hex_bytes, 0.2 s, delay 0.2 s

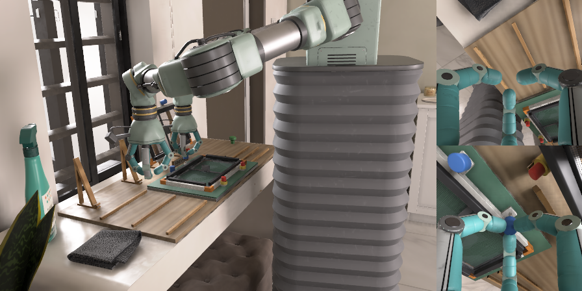R -127 441 1380, 1 100 0, 7 0 100, 12, tips 0 -13 132, 13 8 132, -12 7 132. L -184 361 974, 0 100 0, -90 0 44, 22, tips 0 19 133, 16 -10 133, -17 -10 133. Base. Camera 504, -1 28 96, 100 3 0

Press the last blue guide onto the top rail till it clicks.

8017FE807800800800EFE800800800800800800800800800800800800800800800D79800800800800800800800800800800800800
